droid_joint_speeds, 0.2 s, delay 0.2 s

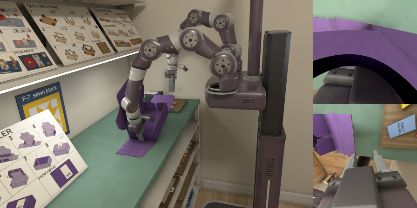R joints 16 13 52 83 25 41 -45, 418 -226 171, 0 28 -96, 16 -95 -28, 52. L joints 10 49 39 72 45 32 -53, 462 176 26, 0 -38 -92, -3 -92 38, 6. Torso joints 817. Base. Camera -45 1172 561, 36 -88 -31, -93 -36 -8

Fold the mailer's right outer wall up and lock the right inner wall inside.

[-0.01, 0.03, 0.05, 0.01, -0.01, -0.13, 0.00, 0.45, 0.04, 0.00, 0.03, -0.02, 0.06, 0.04, -0.10, 0.99, 0.000, 0.000, 0.000, 0.00]
